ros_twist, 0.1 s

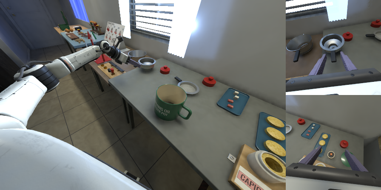R 368 -476 219, 67 -14 -73, -21 -98 0, 100. L 731 346 85, 71 -36 -60, -46 -89 0, 60. Base. Camera 145 33 413, 65 29 -70, 40 -91 0

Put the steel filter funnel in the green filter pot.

right_twist: {linear: {x: 0.000, y: 0.000, z: 0.000}, angular: {x: 0.00, y: 0.00, z: 0.00}}
right_gripper: {position: 0.100}
left_twist: {linear: {x: 0.036, y: -0.019, z: -0.041}, angular: {x: 0.00, y: 0.00, z: 0.00}}
left_gripper: {position: 0.046}
cmd_vel: {linear: {x: 0.000, y: 0.000}, angular: {z: 0.00}}
